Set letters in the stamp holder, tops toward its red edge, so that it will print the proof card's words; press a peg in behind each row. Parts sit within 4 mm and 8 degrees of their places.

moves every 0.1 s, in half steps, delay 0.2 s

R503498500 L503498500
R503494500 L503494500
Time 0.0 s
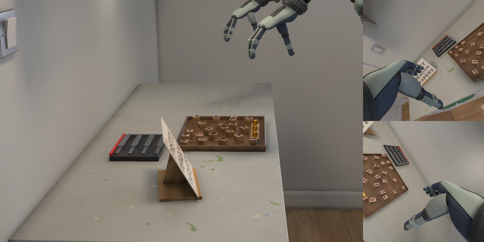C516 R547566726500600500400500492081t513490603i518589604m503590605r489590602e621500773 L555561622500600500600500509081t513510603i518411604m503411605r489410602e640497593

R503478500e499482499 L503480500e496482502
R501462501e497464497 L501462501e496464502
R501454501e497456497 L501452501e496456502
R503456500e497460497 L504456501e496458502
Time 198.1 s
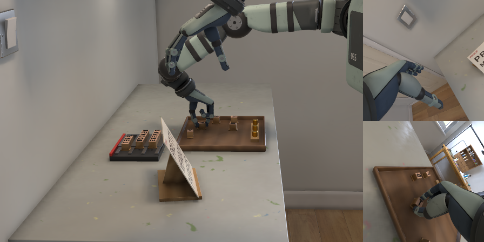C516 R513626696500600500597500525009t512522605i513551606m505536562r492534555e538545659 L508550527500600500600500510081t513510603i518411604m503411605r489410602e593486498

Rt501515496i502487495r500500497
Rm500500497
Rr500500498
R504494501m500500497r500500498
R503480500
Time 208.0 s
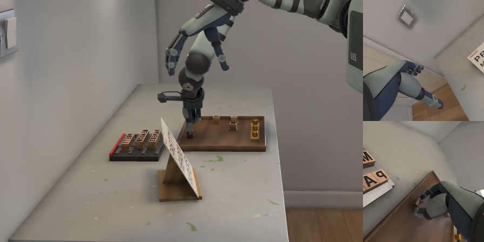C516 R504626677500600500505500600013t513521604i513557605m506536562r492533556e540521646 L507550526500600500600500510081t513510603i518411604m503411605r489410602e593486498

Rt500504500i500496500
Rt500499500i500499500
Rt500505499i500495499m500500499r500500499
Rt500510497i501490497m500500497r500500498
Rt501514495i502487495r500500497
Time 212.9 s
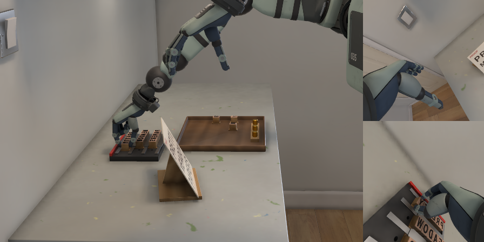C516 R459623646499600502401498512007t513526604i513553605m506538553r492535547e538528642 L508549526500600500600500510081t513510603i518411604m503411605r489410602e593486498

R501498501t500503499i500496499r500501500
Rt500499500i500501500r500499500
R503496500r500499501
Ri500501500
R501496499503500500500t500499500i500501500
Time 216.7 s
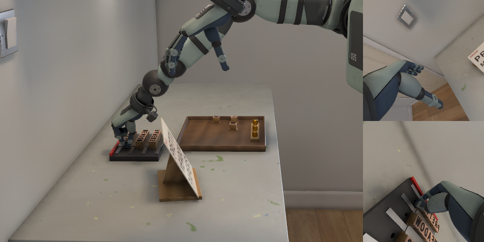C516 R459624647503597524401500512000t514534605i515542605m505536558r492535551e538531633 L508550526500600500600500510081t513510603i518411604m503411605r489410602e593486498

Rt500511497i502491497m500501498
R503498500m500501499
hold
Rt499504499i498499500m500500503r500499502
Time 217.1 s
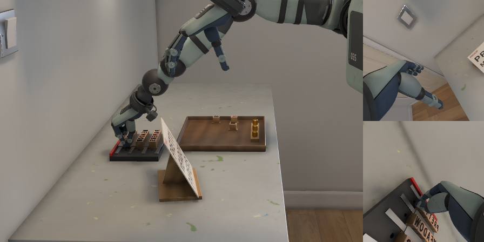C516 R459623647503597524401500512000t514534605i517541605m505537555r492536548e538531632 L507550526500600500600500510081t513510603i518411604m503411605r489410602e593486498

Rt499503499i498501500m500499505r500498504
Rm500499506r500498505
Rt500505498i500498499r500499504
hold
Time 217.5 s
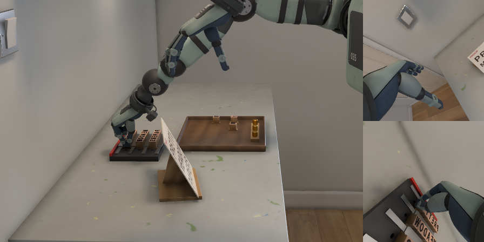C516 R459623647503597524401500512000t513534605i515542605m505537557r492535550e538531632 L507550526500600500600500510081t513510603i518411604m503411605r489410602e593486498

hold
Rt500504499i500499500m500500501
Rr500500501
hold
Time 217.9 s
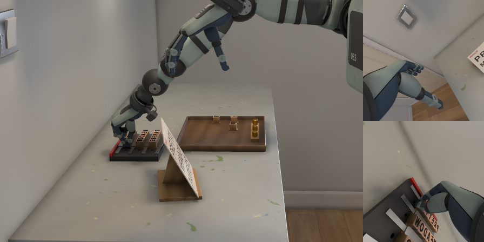C516 R459623647503597524401500512000t513533605i514542605m505536561r492534554e538531632 L507550526500600500600500510081t513510603i518411604m503411605r489410602e593486498

Rt500507498i501496499m500500499r500500499
Rt500506498m500500498
Rr500500498
hold
Rm500500499
Rr500501499
Rm500500499
hold
Rt500505498i501496498
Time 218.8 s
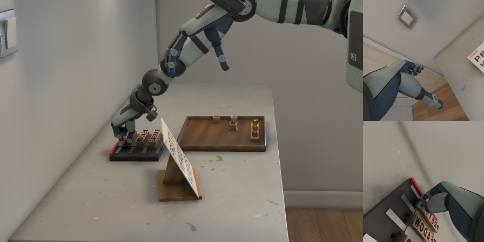C516 R459623647503597524401500512000t513535605i515543606m505536559r492535552e538531632 L507550526500600500600500510081t513510603i518411604m503411605r489410602e593486498

hold
Rm500500499r500500499
Rt500504498i501497499
R501486501t500499499i500501500m500500501r500499500
R503474503t499489500i499510501m500500503r500499503
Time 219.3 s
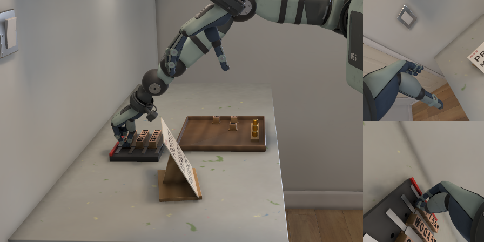C516 R459623647503597524401500512000t513535604i516544605m505536558r492535551e538531632 L507550526500600500600500510081t513510603i518411604m503411605r489410602e593486498

R507464501501502501500t499482500i498517500m500500504r500499504
R514462502t499482500i497517500m500500503
R534474506500506500500t500489500i498510500r500500502
R560488513500512500500t500496500i499504500
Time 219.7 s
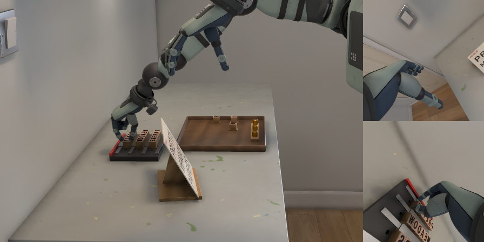C516 R460618647503597524401500512010t512523604i514555606m505536561r492534554e539527632 L507550526500600500600500510081t513510603i518411604m503411605r489410602e593486498

R588496519500516500500e519452485
R610498523501520499500t500501500
R623498527501522499500
R628498528503524500500i499499499
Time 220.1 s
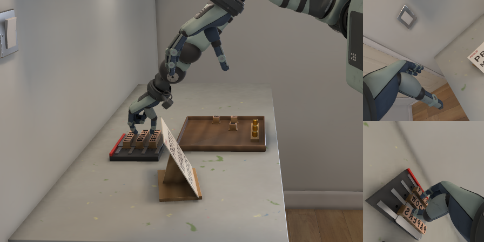C516 R474616650505597524402500522020t512516604i513562606m505536562r492534555e542517630 L507550526500600500600500510081t513510603i518411604m503411605r489410602e593486498

R628500528503524500500t500501500
R626500526501524499500
R626500526500524497500
R626500529503524497500
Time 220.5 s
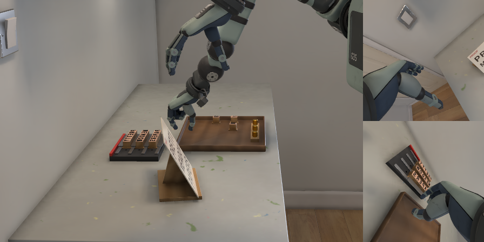C516 R502615655509597524408499538019t512517604i512561605m505536562r492534556e548506627 L508550526500600500600500510081t513510603i518411604m503411605r489410602e593486498

R626502529503524497500e503494500
R625504528501524499500e496504502
R616508526501522499500e492518491
R602510521501520499500e484528500
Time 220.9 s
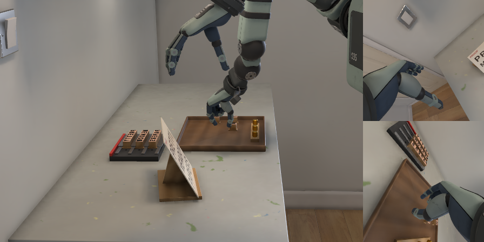C516 R529616661514596523416500554018t512518604i512561605m505536562r492534556e551503625 L508550526500600500600500510081t513510603i518411604m503411605r489410602e593486498

R567508514501514499500e478524531
R530504508e478516552
R509502505500502500500e487508539
Re494504516
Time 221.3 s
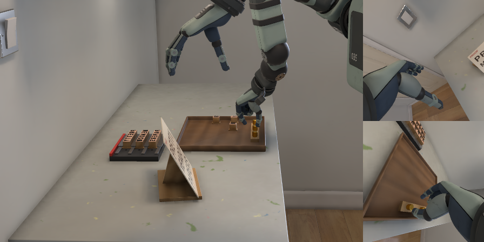C516 R547617664518596521423500564018t512518604i512561605m505536562r492534556e547507630 L508550526500600500600500510081t513510603i518411604m503411605r489410602e593486498

R503500500
hold
hold
hold
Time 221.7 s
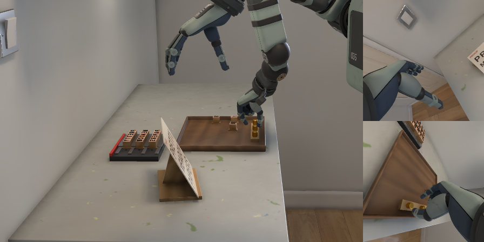C516 R547618665518596521423500564018t512518604i512561605m505536562r492534556e546508632 L507550526500600500600500510081t513510603i518411604m503411605r489410602e593485498

hold
R501502501
hold
hold
hold
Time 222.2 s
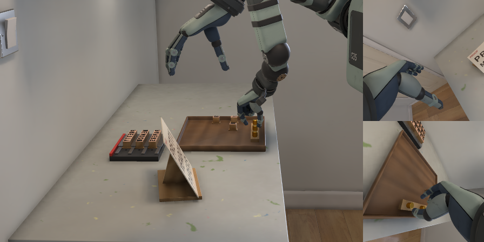C516 R547618665518596521423500564018t512518604i512561605m505536562r492534556e546508632 L507550526500600500600500510081t513510603i518411604m503411605r489410602e593485498

R501498501
R502498504 B500501500
R502500507 B500503500
R501500508 B500505500
R501498511 B500507500
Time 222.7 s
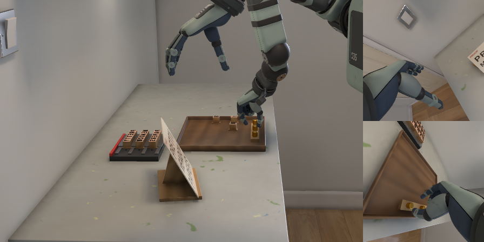C516 R547618665518596521423500564018t512518604i512561605m505536562r492534556e546508632 L508550526500600500600500510081t513510603i518411604m503411605r489410602e593485498

R500498516 B500508500
R500500518 B500509500
R500500521 B500510500
R499500526 B500512500
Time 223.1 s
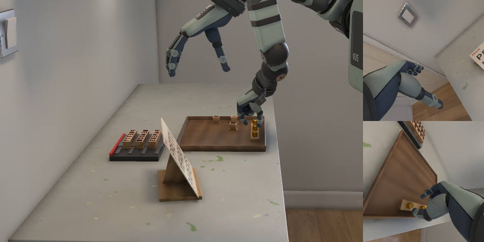C516 R547618665518596521423500564018t512518604i512561605m505536562r492534556e546508632 L508550522500600500600500510081t513510603i518411604m503411605r489410602e593485494

R499498526 B500513500
R499498526 B500514500
R499498528 B500515500
R499498531 B500516500
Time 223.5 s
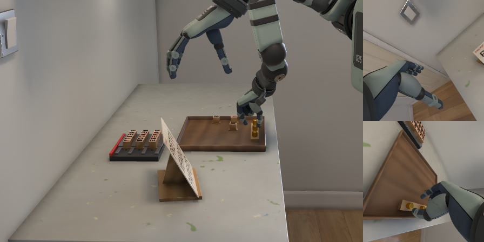C516 R547618665518596521423500564018t512518604i512561605m505536562r492534556e546508633 L508550518500600500600500510081t513510603i518411604m503411605r489410602e594485490

R499500531 B500516500
R498500533 B500516500
R498498533 B500517500
R498498533 B500517500
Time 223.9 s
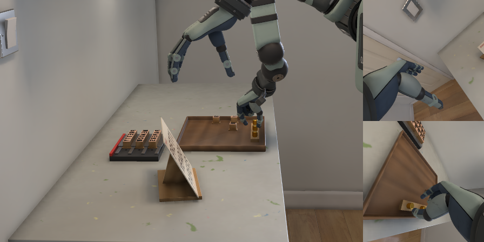C516 R547618665518596521423500564018t512518604i512561605m505536562r492534556e548506636 L509550510500600500600500510081t513510603i518411604m503411605r489410602e594485482

R499498531 B500516500
R499500531 B500516500
R498500533 B500516500
R498500530 B500515500
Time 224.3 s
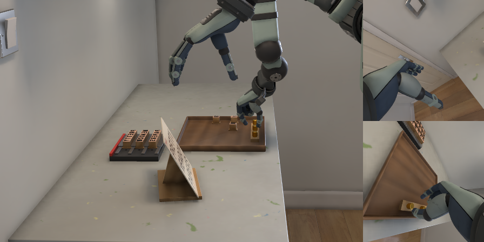C516 R547618664518596521423500564018t512518604i512561605m505536562r492534556e550505637 L510550504500600500600500510081t513510603i518411604m503411605r489410602e595485477

R497498527 B500514500
R499498526 B500513500
R500498524e518498534 B500512500
R500498521e516498530 B500511500
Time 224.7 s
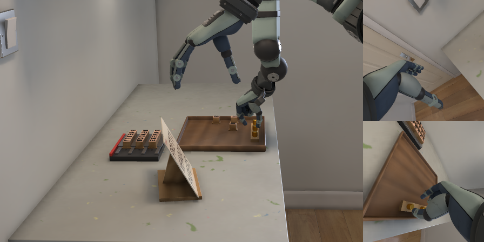C516 R547618664518596521423500564018t512518604i512561605m505536562r492534556e554504638 L510550498500600500600500510081t513510603i518411604m503411605r489410602e595485470

R501500520e511498521 B500509500
R500500516 B500508500
R501500511 B500506500
R502498510 B500505500
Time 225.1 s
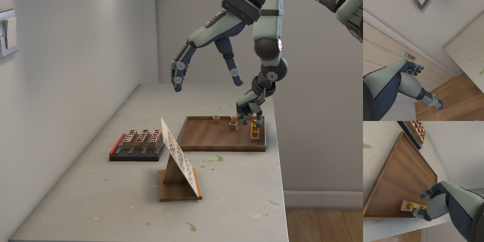C516 R547618664518596521423500564018t512518604i512561605m505536562r492534556e559503640 L511550493500600500600500510081t513510603i518411604m503411605r489410602e596486465

R502498507 B500503500
hold
hold
R499498504
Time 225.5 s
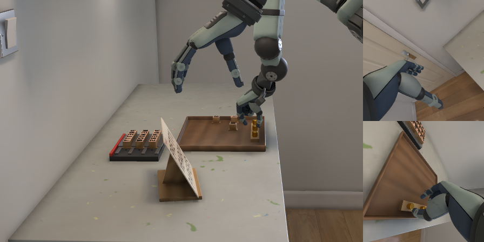C516 R547618664518596522423500564018t512518604i512561605m505536562r492534556e560503640 L511550491500600500600500510081t513510603i518411604m503411605r489410602e596486463

R499496507
R504496504
R510496501
R514500496
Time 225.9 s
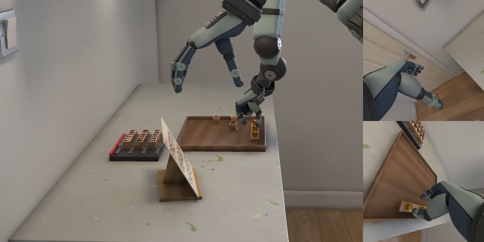C516 R547618665518596521423500564018t512518604i512561605m505536562r492534556e560503640 L511550492500600500600500510081t513510603i518411604m503411605r489410602e596486463

R514502493499500501500
R511502494
hold
R504498498
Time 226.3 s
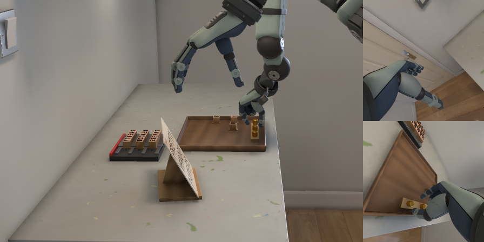C516 R549618664518596521423500564018t512518604i512561605m505536562r492534556e561503641 L511550492500600500600500510081t513510603i518411604m503411605r489410602e596486463

hold
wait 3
R501500499
hold
R501498499
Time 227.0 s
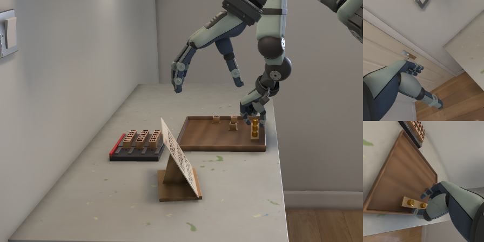C516 R550618664518596521423500564018t512518604i512561605m505536562r492534556e561503641 L511550492500600500600500510081t513510603i518411604m503411605r489410602e596486463

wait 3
Rt500499501i500501501m500500501
Rt500494502i501508502m500501510
Rt500484502i501517502m499511529
Rt500477499i504522499m498535540
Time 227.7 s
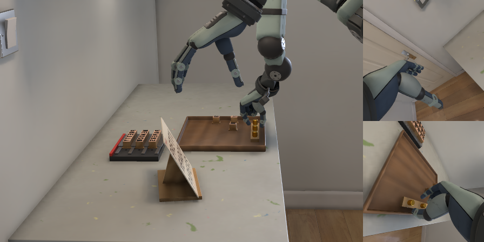C516 R550618664518596521423500564020t512517605i512562605m505536562r492534556e560503640 L511550492500600500600500510081t513510603i518411604m503411605r489410602e596486463

Rt501478497i507519497m498545532
Ri506511497m501538515
Rm502524502
Rm502513499
